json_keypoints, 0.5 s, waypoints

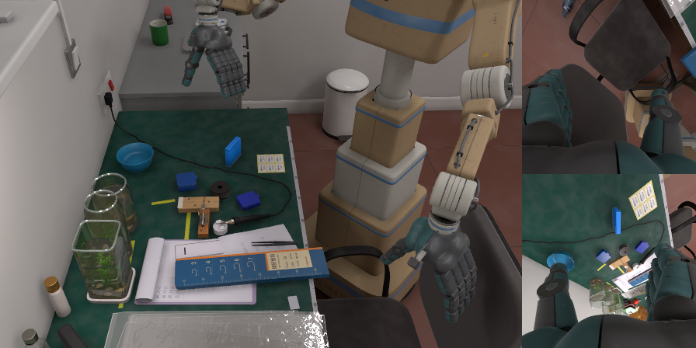R 516 -371 292, 22 19 -96, -18 97 15, 156, tips 0 -96 181, 43 93 184, 14 93 184, -14 93 184, -43 93 184. L 630 461 154, 0 0 -100, 0 -100 0, 156, tips 0 97 180, 43 -93 183, 14 -93 183, -14 -93 183, -43 -93 183. Camera 1411 664 1075, -56 -51 -65, -68 74 0
{"right": {"points": [490.1, -393.2, 406.7, 532.0, -456.4, 278.4, 500.4, -284.8, 305.0], "thumb": [0.0, -95.9, 180.6], "index": [42.7, 92.9, 183.6], "middle": [14.2, 92.9, 183.6], "ring": [-14.2, 92.9, 183.6], "little": [-42.7, 92.9, 183.6]}, "left": {"points": [630.4, 461.2, 273.9, 629.9, 373.2, 153.8, 630.2, 549.6, 154.1], "thumb": [0.0, 96.6, 180.2], "index": [42.7, -93.4, 183.4], "middle": [14.2, -93.4, 183.4], "ring": [-14.2, -93.4, 183.4], "little": [-42.7, -93.4, 183.4]}}

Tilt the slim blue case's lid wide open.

{"right": {"points": [499.7, -343.8, 343.7, 526.6, -411.6, 213.9, 488.8, -240.8, 236.7], "thumb": [0.0, -95.8, 180.6], "index": [42.7, 92.8, 183.7], "middle": [14.2, 92.8, 183.7], "ring": [-14.2, 92.8, 183.7], "little": [-42.7, 92.8, 183.7]}, "left": {"points": [630.5, 461.8, 273.7, 629.9, 373.5, 153.7, 630.1, 549.9, 153.7]}}
